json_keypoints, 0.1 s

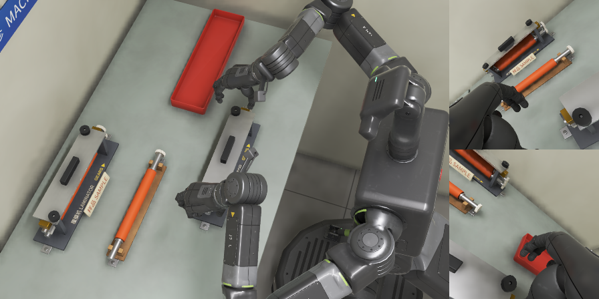R 487 -122 162, 0 0 -100, 100 0 0, 69, tips 15 5 124, 24 88 126, 6 90 125, -10 40 66, -21 39 60. L 458 208 160, 0 0 -100, -100 0 0, 66, tips 15 -7 125, 24 -87 126, 6 -89 125, -10 -40 66, -21 -39 59. Base. Camera 219 784 1456, 16 -49 -85, -95 -33 1
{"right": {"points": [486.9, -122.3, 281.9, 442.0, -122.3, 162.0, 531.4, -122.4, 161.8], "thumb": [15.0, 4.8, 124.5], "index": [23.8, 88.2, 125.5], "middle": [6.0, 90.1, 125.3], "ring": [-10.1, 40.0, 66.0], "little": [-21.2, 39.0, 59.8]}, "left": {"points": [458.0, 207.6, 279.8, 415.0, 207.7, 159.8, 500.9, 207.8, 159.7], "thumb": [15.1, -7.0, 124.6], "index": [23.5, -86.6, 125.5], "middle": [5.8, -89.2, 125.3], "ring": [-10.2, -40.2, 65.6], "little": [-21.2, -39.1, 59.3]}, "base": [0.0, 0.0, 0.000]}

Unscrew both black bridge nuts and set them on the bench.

{"right": {"points": [486.1, -126.1, 269.7, 441.3, -126.2, 149.8, 530.4, -126.2, 149.6], "thumb": [15.1, 4.9, 124.5], "index": [23.7, 89.3, 125.5], "middle": [6.0, 89.3, 125.3], "ring": [-10.1, 40.0, 65.6], "little": [-20.9, 39.0, 59.9]}, "left": {"points": [449.3, 155.1, 269.6, 404.2, 154.8, 149.7, 493.8, 154.8, 149.5], "thumb": [15.1, -4.0, 124.6], "index": [23.5, -89.6, 125.5], "middle": [5.8, -90.0, 125.3], "ring": [-10.2, -41.0, 66.1], "little": [-21.2, -39.1, 60.3]}, "base": [-0.2, -0.2, 0.000]}
